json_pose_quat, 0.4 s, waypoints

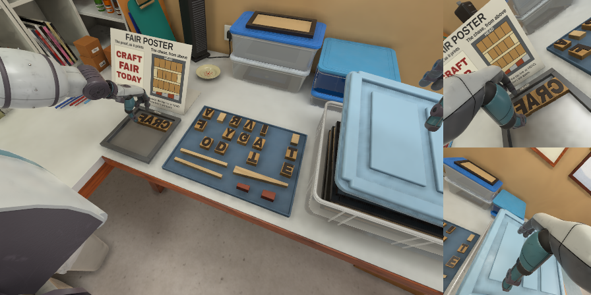R 651 -168 1199, 0 0 -100, 100 0 0, 119, tips 21 -14 152, 30 130 154, 6 130 155. L 560 669 846, 0 0 -100, -99 -10 0, 37, tips 21 -19 153, 22 -97 154, 9 -55 89. Camera 165 37 1464, 52 30 -80, 50 -87 0
{"right": {"position": [0.651, -0.168, 1.199], "rotation": [0.002, -0.707, -0.707, 0.000], "gripper": 0.119, "thumb": [0.021, -0.014, 0.152], "index": [0.030, 0.130, 0.154], "middle": [0.006, 0.130, 0.155]}, "left": {"position": [0.560, 0.669, 0.846], "rotation": [0.001, -0.742, 0.671, -0.003], "gripper": 0.037, "thumb": [0.021, -0.019, 0.153], "index": [0.022, -0.097, 0.154], "middle": [0.009, -0.055, 0.089]}}

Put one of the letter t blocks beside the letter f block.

{"left": {"position": [0.567, 0.600, 0.865], "rotation": [-0.005, -0.592, 0.806, 0.000], "middle": [0.009, -0.055, 0.093]}}
